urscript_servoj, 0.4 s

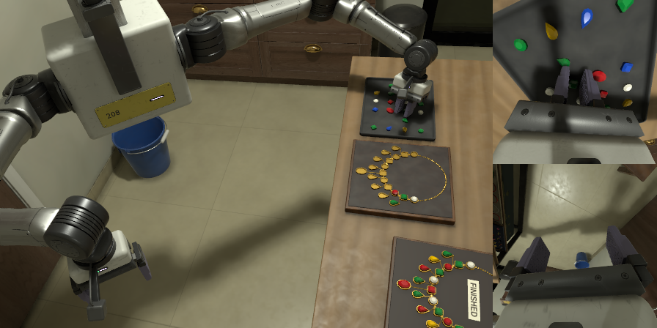R joints 95 28 -80 79 -88 104 -128, 603 -151 1054, 0 0 -100, 0 -100 0, 94. L joints 95 99 -115 75 111 -72 -97, 299 725 825, 11 -24 -96, -92 -40 0, 20. Torso joints 252. Camera 1068 -1 1742, -65 18 -74, 40 91 -13
servoj([1.6666, 0.4823, -1.3899, 1.3786, -1.5290, 1.8079, -2.2325]) # right
rq_move(0) # right
servoj([1.6615, 1.7219, -1.9999, 1.3008, 1.9306, -1.2565, -1.6854]) # left
rq_move(200) # left
set_torso([0.252])

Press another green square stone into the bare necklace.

servoj([1.6612, 1.7235, -1.9993, 1.3017, 1.9300, -1.2564, -1.6862]) # left
rq_move(254) # left
